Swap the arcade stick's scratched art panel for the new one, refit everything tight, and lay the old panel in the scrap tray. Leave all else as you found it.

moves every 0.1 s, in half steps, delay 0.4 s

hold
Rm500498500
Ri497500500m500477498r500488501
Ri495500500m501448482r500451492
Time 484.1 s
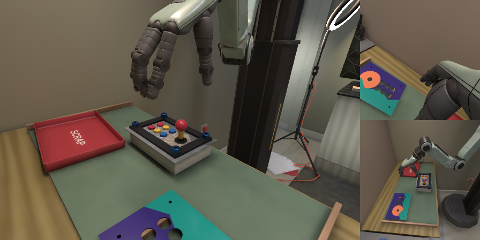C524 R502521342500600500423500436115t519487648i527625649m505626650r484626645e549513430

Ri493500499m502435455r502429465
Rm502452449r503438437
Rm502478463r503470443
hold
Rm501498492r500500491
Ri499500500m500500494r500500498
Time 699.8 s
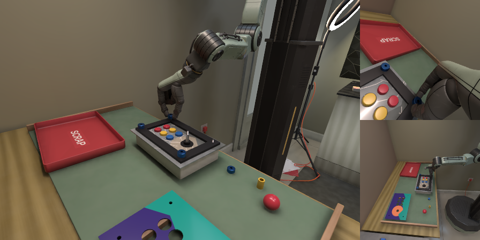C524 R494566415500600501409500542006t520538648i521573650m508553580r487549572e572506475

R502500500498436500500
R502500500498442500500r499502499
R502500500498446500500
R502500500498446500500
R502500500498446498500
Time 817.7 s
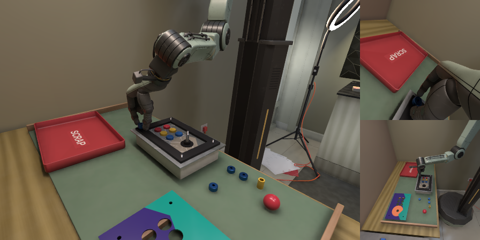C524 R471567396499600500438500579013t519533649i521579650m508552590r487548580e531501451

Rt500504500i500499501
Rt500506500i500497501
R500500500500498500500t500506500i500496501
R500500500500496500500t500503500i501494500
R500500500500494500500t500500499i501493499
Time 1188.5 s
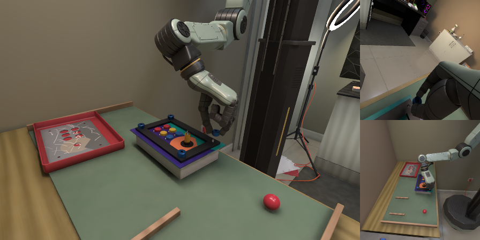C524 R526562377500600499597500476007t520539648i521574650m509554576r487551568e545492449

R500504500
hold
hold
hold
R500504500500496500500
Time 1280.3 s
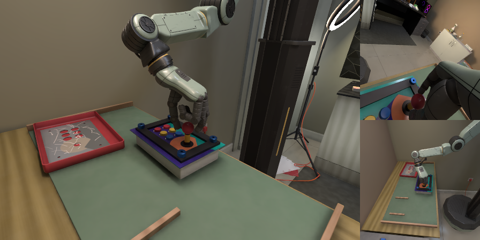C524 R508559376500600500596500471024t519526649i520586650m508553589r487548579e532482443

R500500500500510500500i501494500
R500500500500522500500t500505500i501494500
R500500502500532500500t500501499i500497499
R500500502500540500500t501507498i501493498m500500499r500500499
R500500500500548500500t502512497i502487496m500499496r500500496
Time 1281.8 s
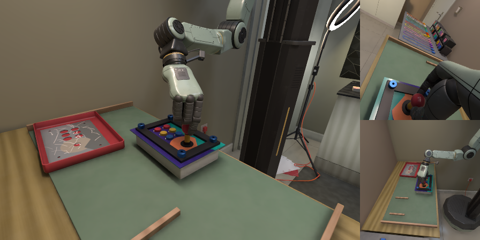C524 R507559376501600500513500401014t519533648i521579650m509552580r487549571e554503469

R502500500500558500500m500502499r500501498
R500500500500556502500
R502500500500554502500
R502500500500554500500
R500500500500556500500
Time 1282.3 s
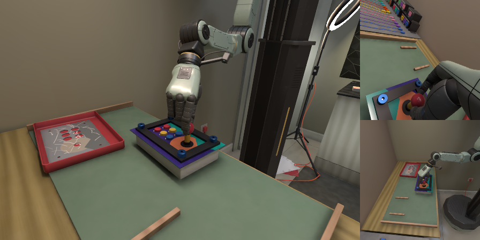C524 R507559376501600500461500408015t519533648i521579650m509553576r487550568e564507476

R500500500502556502500
R502500498502558502500
R502500498502560500500
R500500500500562500500
R500500500500564500500
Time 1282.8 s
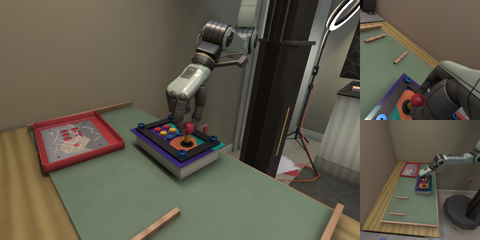C524 R507559376500600500417500445015t520533648i521579650m509554576r487551567e567507475

R500498498502564500500
R500498498502564500500
R500500498502564500500
R500500498502564498500
R500498500502564498500
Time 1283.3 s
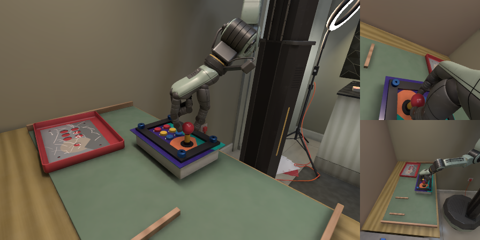C524 R508559376500600499400500496015t519532648i521579650m509554576r487551567e567504463

R500498500502564498500
R500500498502564498500
R500498498502562498500
R500498500502558498500
R500498500502548498500
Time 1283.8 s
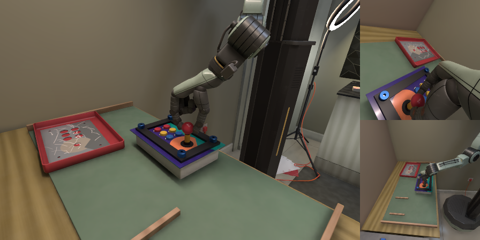C524 R508559376500600499416500555015t519532648i521579650m509554576r487551567e562495445

R500498500502532498500
R500498500500516498500t504515496r500501500
hold
hold
hold
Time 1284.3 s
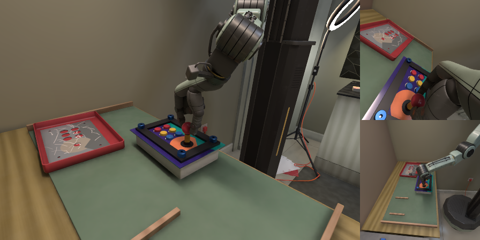C524 R508559376499600500452500588015t519533648i520579650m509554576r487551567e555483430

R498498500502498500500t502508498i501492498
R498498500500494500500t500501500i500499500
R500498500500488500500t500499500i500501500
R500500500500478500500
R500500500500458500500t500499500i500501500
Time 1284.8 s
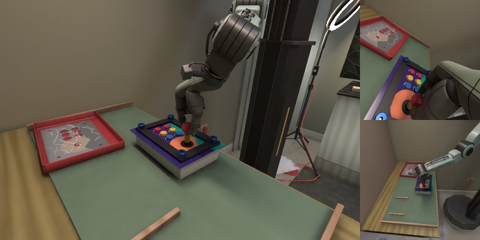C524 R508559376500600500452500588015t520532648i520579650m509554576r487552567e555482430

R500500500500440500500
R502500502500428500500t500496500i500504500
R502502502500420500500t499495500i499505500m500499506r500498505
R500502502498418500500m500500507r500499506
R500502502498422500500t500498500i500501500m499500507r500499506
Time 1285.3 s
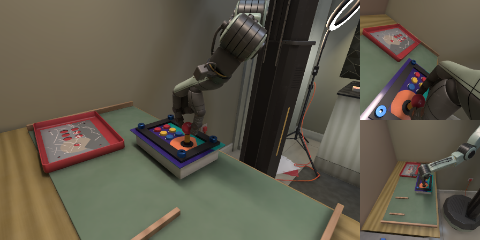C524 R507559376500600500427500568019t520530649i520582650m509554576r487552567e559490439

R500502502498424500500m499500507r500499507
R500502500498428500500t500501500m500498505
R500500500498432500500m500499505r500498505
R500500500498436500500m500500502
R500502502498438500500m500500502
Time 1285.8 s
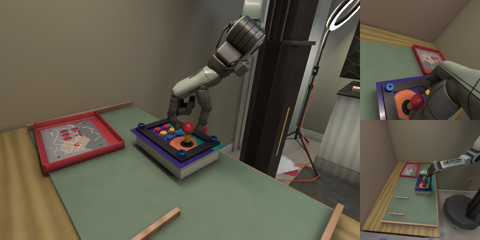C524 R508559376501600500400501499025t520526649i520586650m508554584r487550574e566503462

R500502500498442500500
R500500500498446500500
R500502500500446500500
R500502500500446498500
R500500500498446498500
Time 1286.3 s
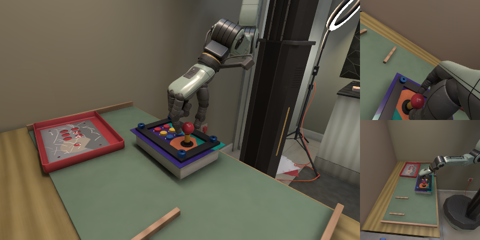C524 R508559376500600500422500437024t520527649i520586650m508552589r487548579e567507474

R500500500498446498500
R498500500500446500500
R498500500500444500500
R500502502500440498500
R500500500500440498500
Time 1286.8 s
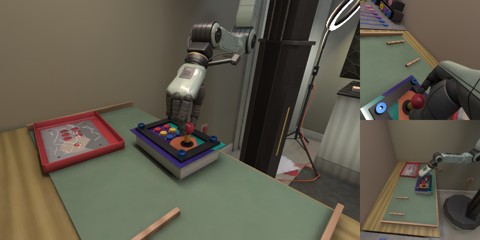C524 R508559376500600500459500409024t520527649i520586650m508552589r487548579e564507476

R500500500500440500500
R500500500500434500500
R500500500502428498500
R498500500502426498500
R498500500502426500500
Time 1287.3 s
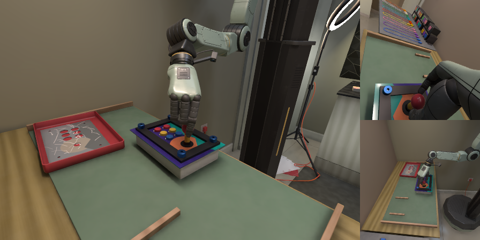C524 R508559376499600500515500401024t520527649i520586650m508552589r487548579e555504470

R500500500502424500500
R500498500502426500500
R500498502502432500500
R500498502502444498500
R502498500502468498500
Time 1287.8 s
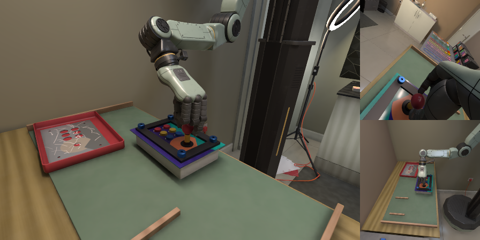C524 R508559376499600499581500441024t520527649i520586650m508552589r487548579e539493455

hold
R500500502
hold
Rt500502500i500496500
R500500500500502500500t500505500i500494500
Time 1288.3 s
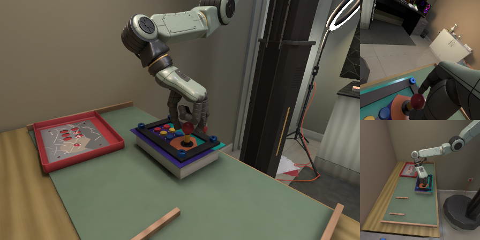C524 R508559376500600500596500471024t520527649i520586650m508552589r487548579e531481443

R500500500500506500500i500494500
R500500500500508500500t500504500i501493500
R500500500500512500500t500504500i501496500
R500500502500522500500t500503499i501495499
R500500502500534500500t501509498i501490497m500500497r500501497
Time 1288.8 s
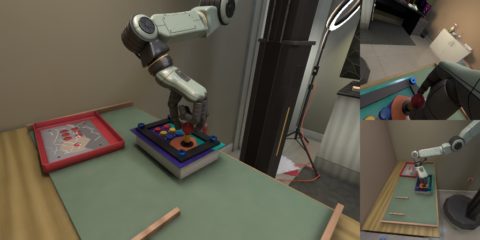C524 R508559376500600500595500469018t520530649i520581650m508552589r487548579e532482443

R500500500500542502500t502514496i502484495m500499496r500500496
R500500500498548502500t503515496
R500500502498556500500t502515496i502484495m500500496r500500497
R500500502500562500500i502484496m500500496r500500497
R500500500500564500500t503515497m500500496r500500497
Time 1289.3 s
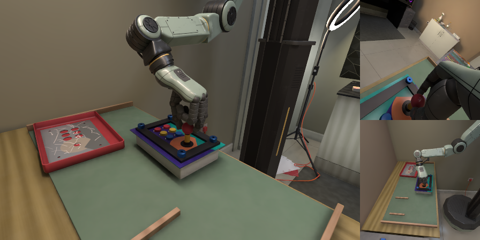C524 R508559376500600501581501442014t519532648i521579650m508552586r487548576e536489451

R500500502500564500500m500500496r500501497
R500500502500562502500m500500496r500501497
R500500500500562502500
R500500502498564502500m500501497r500501497
R500500502498562502500
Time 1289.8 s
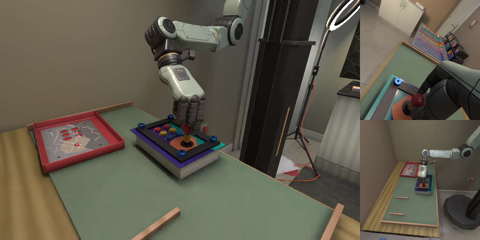C524 R508559376501600501540500408014t519533648i521579650m508552581r487548572e549500465

R500500500500560500500
R500500500500558500500m500501498r500502499
R502500500500556502500
R502500500502556502500
R500500500502554502500
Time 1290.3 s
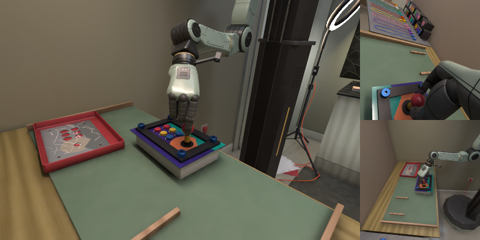C524 R507559376501600500481500402014t520533649i520579650m508553577r487550569e561506474

R500500500500554502500
R500500500500556500500
R500500500500556500500
R500500500500558500500
R500500500502562500500
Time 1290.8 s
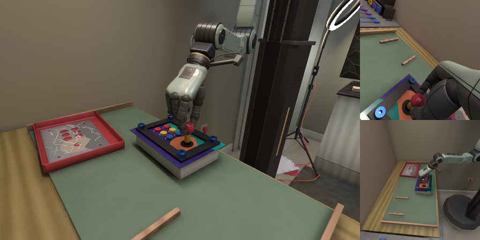C524 R507559376500600500433500426015t520532649i521579650m508554575r487552568e567507476

R502500500502564500500
R502500500500564500500
R500500500500562500500
R500500500502562500500
R500500500502564500500
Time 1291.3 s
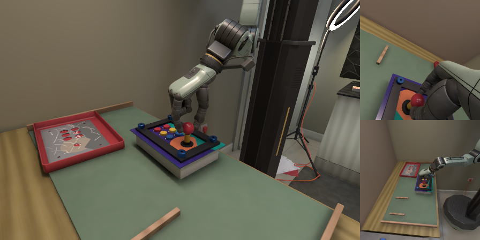C524 R508559376500600500403500475015t520532649i520579650m508554575r487552568e567506468

R500500498502564500500
R500500500502562498500
R500500500500562498500
R500500500500564500500
R500500500502564500500
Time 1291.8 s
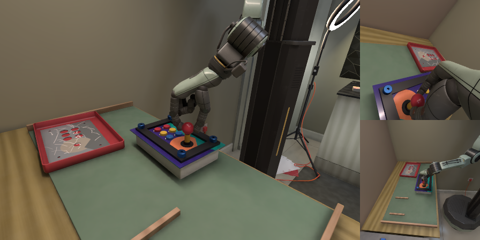C524 R508559376499600500406500535015t519532649i520579650m508554575r487552568e564499452

R500500498502556498500
R500500500500546498500
R500498500500528498500
R500498500500510498500
hold
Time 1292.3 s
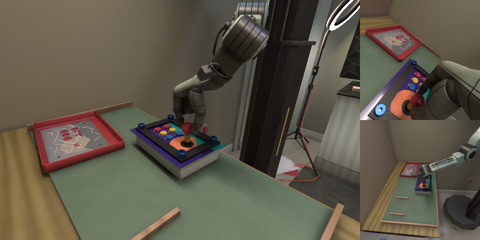C524 R508559376499600500442499581015t519532649i520579650m508554575r487552568e557486433

R500500500500500500500
hold
Rt503515496i502485496
Rt502507498i501493498
R500500500500498500500t500499500i501500500
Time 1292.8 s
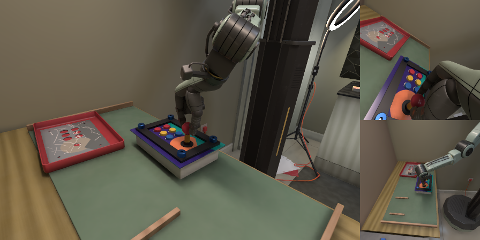C524 R508559376500600500452500588015t520532649i520579650m508554575r487552568e554482430

R500500500500490500500i500501500
R500498500500482500500t500499500
R500500500500466500500i499500500
R500500500500448500500t500499500i500501500
R500500500498432500500t500495500i500505500m500500501r500499501
R500500500498422500500t499493500i499506499m500499507r500498505
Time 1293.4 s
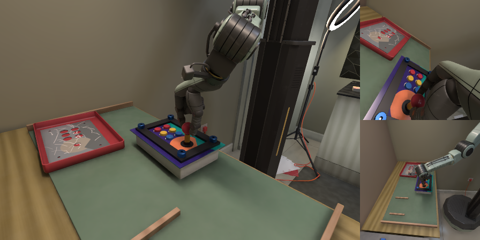C524 R508559376500600500448500585018t520531649i520581651m508554575r487552568e556484432

R500500502500420502500t499495500i499505499m500500508r500499506
R500502502500422502500t500499500i500501500m500501508r500499506
R500502500498422500500t500502500i500499500m499500507r500499506
R500500500498424500500m500498505r500498505
R500500502498430500500m500499504r500499504
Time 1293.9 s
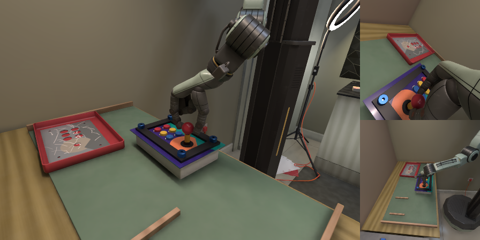C524 R508559376501600500409500541025t519525649i520586650m508553579r487550571e564498451

R500502502498436500500
R500502500498438500500m500501502
R500500498498442498500r500500501
R500500498498444498500
R500502500498446500500
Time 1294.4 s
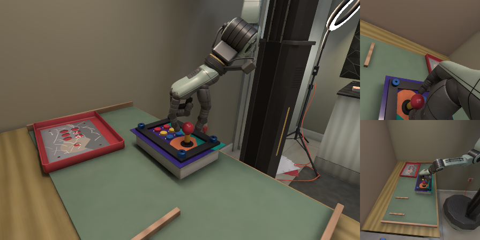C524 R508559376500600501406500466024t519526649i520586650m508552588r487549579e567506470

R500502502498446500500
R498500500498446498500
R498500500500446498500
R500500500500446500500
R500500500500444500500
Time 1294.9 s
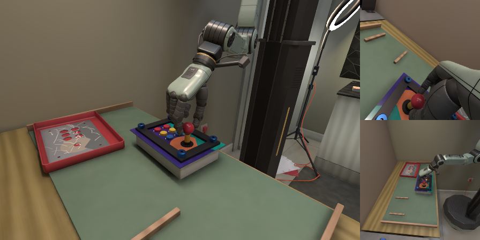C524 R508559376499600500434500425024t519526649i520586650m508553590r487549580e567507477

R500500500500442498500
R498500500500440498500
R498500500500440500500
R500500500500436500500
R500500500500432498500
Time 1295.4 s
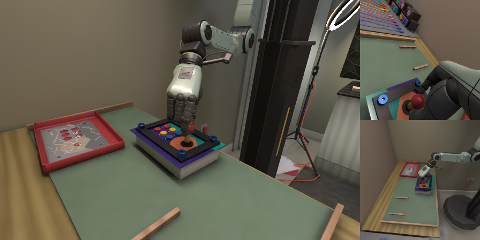C524 R508559376500600500481500402024t519526649i520586650m508553590r487549580e560506474

R498500500502428498500
R498500500502426500500
R500500502502424500500
R500500502502424498500
R500498500502428498500
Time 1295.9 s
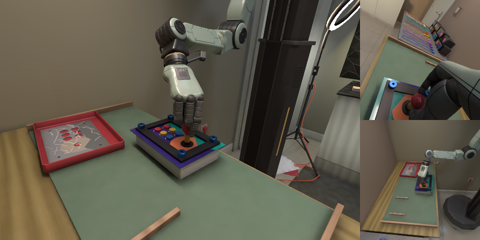C524 R508559376500600500549500413024t519526649i520586650m508553590r487549580e547499463

R500498500502436500500
R500498500502458500500
hold
R502498502500498500500
hold
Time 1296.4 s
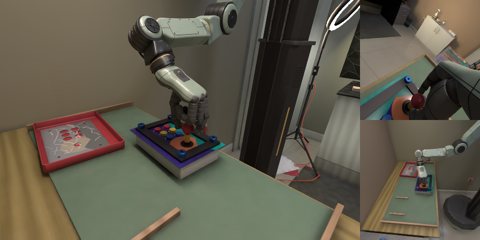C524 R507559376500600500591500459024t519526649i520586650m508553590r487549580e533484445

hold
R498502500500502500500t500501500i500499500
R498502500500504500500t500505500i500495500
R500500500500508500500
R502500500500510500500t500505500i501495500
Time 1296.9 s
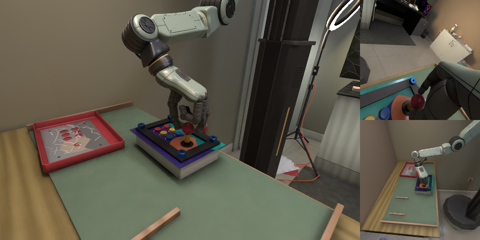C524 R508559376500600500596500471024t519526649i520586650m508553590r487549580e532482443

R502500502500520500500t500504500i501495500
R500500500500532500500t500499500i501495500
R500500500500542500500t501502499i500497499
R500500500500548500500t501508498i500493498m500500498r500500498
R498500502500554500500t502515497i501488497m500499496r500500496
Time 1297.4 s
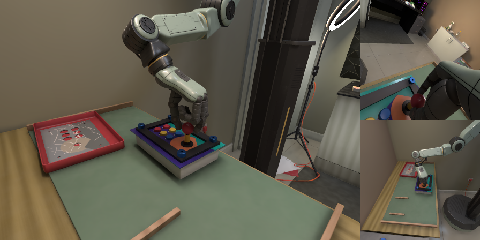C524 R508559376500600500592500461017t519531649i520581650m508553590r487549580e533485446

R498500502500560502500t502516496i502486496
R500500500500562502500i502485496m500500496r500500496
R500500500498564500500m500500496r500500497
R500500500498564500500m500500496r500500497
R500500500500562500500m500500496r500501497
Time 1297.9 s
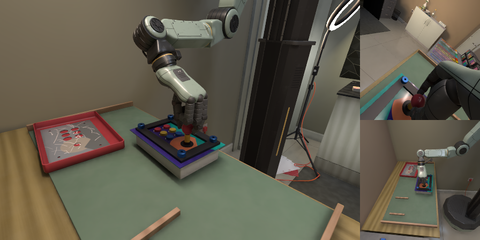C524 R508559376500600501563500422014t519533648i520580650m508552587r487549577e543496459

R500500500500562500500
R500500500500562502500m500500496r500501497
R500500500500560502500
R500500500500558502500t501515497m500500497r500501497
R500498500500558500500
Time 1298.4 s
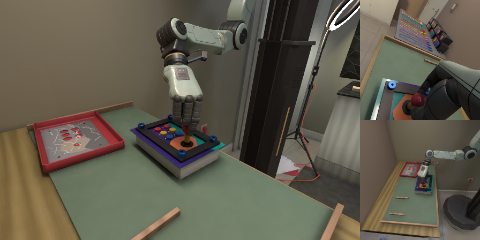C524 R508559376501600500513500401014t520533648i520579650m508552581r487549572e556504471

R500498500500556500500m500501498r500501498
R500500500500554500500
R500500500500554500500
R500500500500556502500
R500500500500558502500
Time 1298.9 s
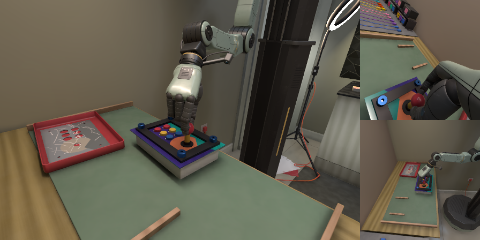C524 R508559376500600500457500410014t520533649i520579650m509553577r487551569e565507476

R500500500500558500500
R500500500500560500500
R500500500502562500500
R500500500502564500500
R500500500500564500500
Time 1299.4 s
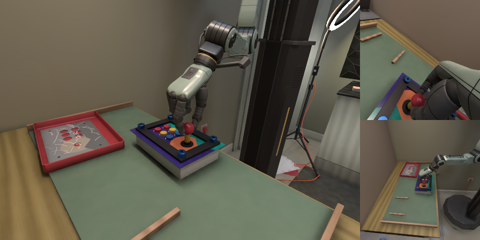C524 R508559376500600500414500450015t519533649i520579650m509553576r487551568e568507473

R500500500500562500500
R500500500502562500500
R500500500502564500500
R500500500500564500500
R500500500500562500500
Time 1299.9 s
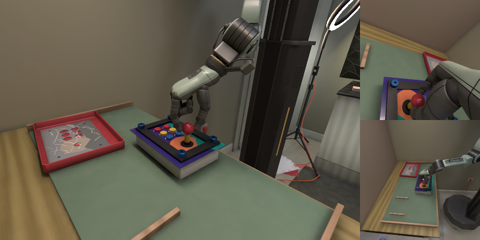C524 R508559376500600499400500508015t519533649i520579650m509553576r487551568e566503460

R500500500502562498500
R500500500502564498500
R500498500502558500500
R500498500500546500500
R500498502500532500500
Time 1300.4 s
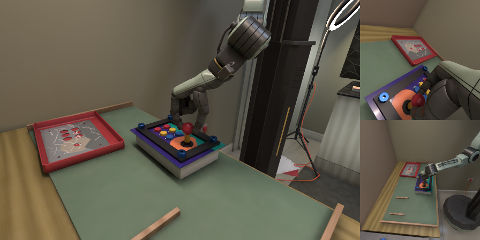C524 R508559376500600499420500559014t519533649i520579650m509553576r487551568e560492441

hold
R500498500500504498500
hold
hold
R500498500500498500500t501508498i501492498
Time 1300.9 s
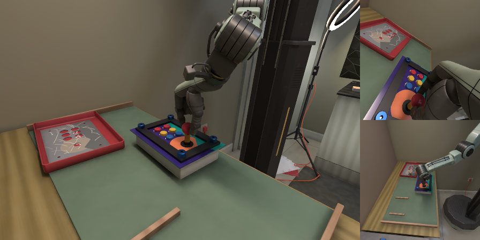C524 R508559376500600500452500588015t519533649i520579650m509553576r487551568e555482430

R500500500500494500500t500501500i500499500
R500500500500486500500t500499500i500501500
R500498502500478500500
R500500502500460500500t500499500i500500499
R500500500500440502500t500499500i500501500
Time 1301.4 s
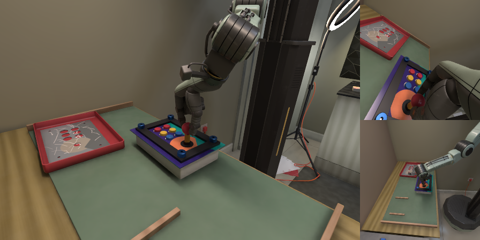C524 R508559376500600500451500587015t519532649i520580650m509553576r487551568e555482430

R502500500500426502500t499496500i499504500
R502500502498420500500t499495499i499505500m500499506r500498505
R500500502498420500500t500496500m500500507r500499506
R498502502498420502500i500501500m500500507r500499506
R498502500498422502500t501500500m499500507r500499507
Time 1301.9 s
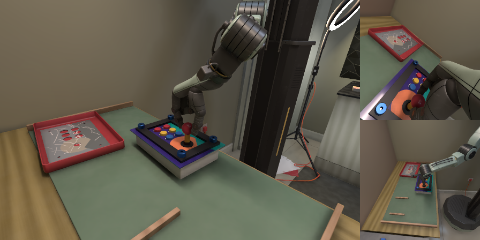C524 R508559376500600501418500557020t519530649i520583650m509553576r487551568e561494443

R500500500498428500500m499500506r500499506
R500500500498434500500t500501500m500499504
R500502500498436500500m500500503
R500500500498438500500
R500500500498442500500
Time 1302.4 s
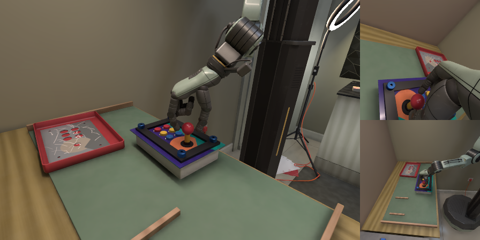C524 R507559376500600501401500485024t520526649i520586650m508552587r487549578e567505465

R500500500498444500500
R500502500498446498500
R500500500500446498500
R500500500500446500500
R500500500498446500500
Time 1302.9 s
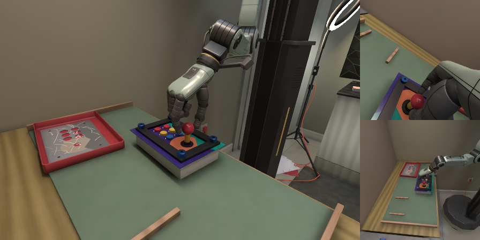C524 R508559376500600500426500433024t519527649i520586650m508552589r487549579e567507476

R498500500498446500500
R498500500500444498500
R500500500502440498500
R500500500500440500500
R500500500500440500500
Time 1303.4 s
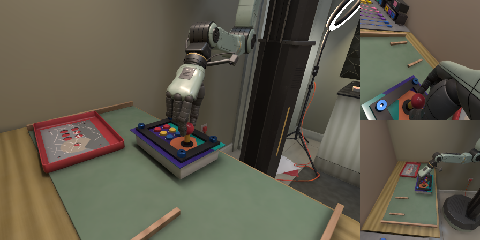C524 R508559376499600500464500407024t519527649i520586650m508552589r487549579e563507476

R500500500500434498500
R498500500500428498500
R498500500502426500500
R498500500502426500500
R500500500502424498500
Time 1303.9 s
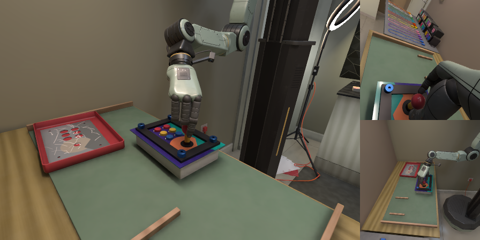C524 R508559376499600500521500402024t519527649i520586650m508552589r487549579e552502468

R500498502502426500500
R500498502502432500500
R500498500502444500500
R500498500502468500500
hold
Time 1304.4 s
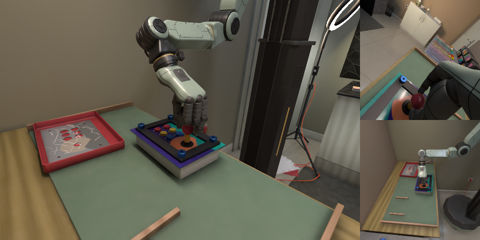C524 R507559376500600499584500446024t519527649i520586650m508552589r487549579e537490451

hold
R500498500500504500500t500501500
R500500500t500504500i500496500
R500502500500506500500t500505500i500495500
R500500500500512500500t500505500i500495500
